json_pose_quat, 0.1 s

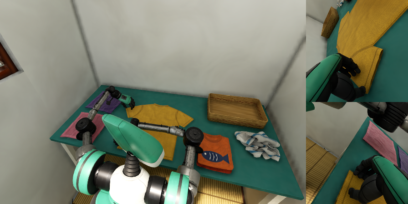R 375 195 820, 0 0 -100, -2 100 0, 33, tips 15 23 124, 21 71 125, 4 71 125, -12 72 122, -28 74 109. L 721 299 825, 28 0 -96, -4 100 -2, 34, tips 15 -22 125, 21 -71 125, 4 -71 125, -12 -72 122, -28 -74 109. Base. Camera -134 -209 1651, 74 25 -62, 30 -95 -4
{"right": {"position": [0.375, 0.195, 0.820], "rotation": [0.000, 0.009, -1.000, 0.002], "gripper": 0.033, "thumb": [0.015, 0.023, 0.124], "index": [0.021, 0.071, 0.125], "middle": [0.004, 0.071, 0.125], "ring": [-0.012, 0.072, 0.122], "little": [-0.028, 0.074, 0.109]}, "left": {"position": [0.721, 0.299, 0.825], "rotation": [0.142, -0.021, 0.990, -0.005], "gripper": 0.034, "thumb": [0.015, -0.022, 0.125], "index": [0.021, -0.071, 0.125], "middle": [0.004, -0.071, 0.125], "ring": [-0.012, -0.072, 0.122], "little": [-0.028, -0.074, 0.109]}, "base": [0.000, 0.000, 0.000]}

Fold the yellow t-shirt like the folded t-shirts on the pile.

{"right": {"position": [0.375, 0.194, 0.816], "thumb": [0.015, 0.022, 0.124], "index": [0.021, 0.071, 0.126], "little": [-0.027, 0.074, 0.109]}, "left": {"position": [0.722, 0.299, 0.821], "thumb": [0.015, -0.023, 0.125], "middle": [0.004, -0.071, 0.126], "little": [-0.027, -0.074, 0.109]}}
